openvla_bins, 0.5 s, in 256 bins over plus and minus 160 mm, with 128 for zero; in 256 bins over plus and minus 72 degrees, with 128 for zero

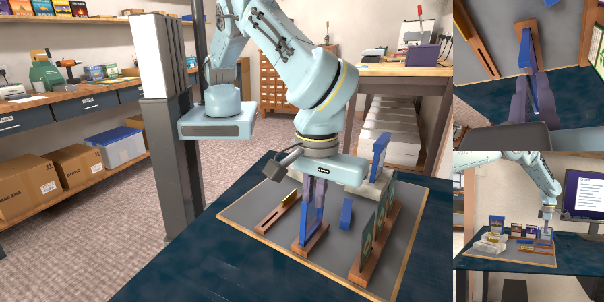R 148 80 446, 7 92 40, 75 22 -63, 9. Base. Camera 359, -7 -92 -40

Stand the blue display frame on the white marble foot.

134 95 142 130 158 141 24 128 128 128
